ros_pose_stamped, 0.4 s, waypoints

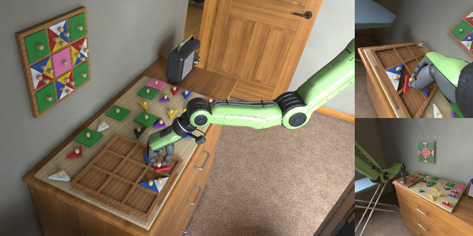R 647 -161 79, -2 -1 -100, 100 -1 -2, 3, tips 15 33 124, 16 59 126, 7 43 72, -10 40 64. Base. Camera 751 522 802, -16 -77 -61, -99 12 11
pose: {position: {x: 0.6468, y: -0.1607, z: 0.0793}, orientation: {x: -0.710, y: -0.704, z: 0.007, w: 0.004}}
gripper: {position: 0.0028}
thumb: {thumb_x: 0.0149, thumb_y: 0.0333, thumb_z: 0.1245}
index: {index_x: 0.0156, index_y: 0.0589, index_z: 0.1257}
middle: {middle_x: 0.0066, middle_y: 0.0432, middle_z: 0.0724}
ring: {ring_x: -0.0102, ring_y: 0.0401, ring_z: 0.0639}
base: {forward: 0.0000, left: 0.0000, turn_left: 0.000}

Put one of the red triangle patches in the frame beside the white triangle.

pose: {position: {x: 0.6501, y: -0.1517, z: 0.0701}, orientation: {x: -0.701, y: -0.713, z: 0.003, w: -0.001}}
gripper: {position: 0.0000}
thumb: {thumb_x: 0.0151, thumb_y: 0.0358, thumb_z: 0.1238}
index: {index_x: 0.0157, index_y: 0.0567, index_z: 0.1251}
middle: {middle_x: 0.0065, middle_y: 0.0431, middle_z: 0.0721}
ring: {ring_x: -0.0102, ring_y: 0.0401, ring_z: 0.0638}
